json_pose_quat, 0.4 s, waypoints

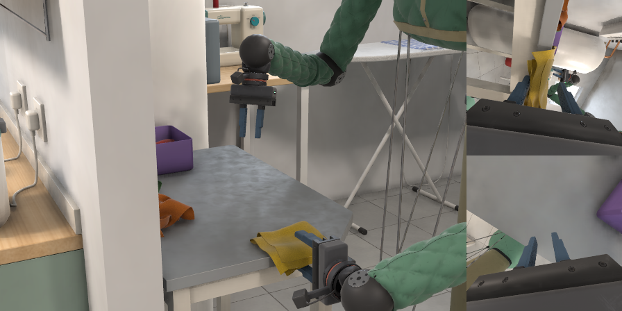R 536 -140 108, 16 22 -96, 82 -57 0, 30. L 582 346 3, 17 -99 -3, 1 -3 100, 55. Base. Camera 1019 1442 560, -25 -92 -30, -96 27 -2
{"right": {"position": [0.536, -0.140, 0.108], "rotation": [0.062, -0.878, -0.459, -0.123], "gripper": 0.030}, "left": {"position": [0.582, 0.346, 0.003], "rotation": [0.695, 0.714, 0.061, 0.058], "gripper": 0.055}, "base": [0.000, 0.000, 0.000]}

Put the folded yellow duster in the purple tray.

{"left": {"position": [0.583, 0.346, 0.017], "gripper": 0.043}}
